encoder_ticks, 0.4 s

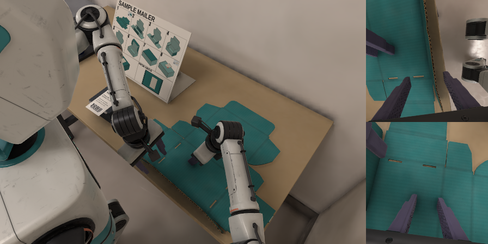R joints 61 29 -67 92 80 -81 -42, 466 -38 18, -5 38 -92, 99 15 1, 45. L joints 102 12 -106 123 82 -78 31, 325 16 71, 20 3 -98, -97 -15 -21, 72. Torso joints 309. Base. Camera 144 -365 790, 39 49 -78, 78 -62 0
2741,2377,1282,3096,2955,1131,1565,45,3211,2179,844,3453,2984,1157,2404,72,309,0,0,2048

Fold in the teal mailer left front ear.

2728,2377,1270,3096,2943,1140,1563,46,3203,2298,826,3531,2970,1179,2393,72,308,0,0,2048
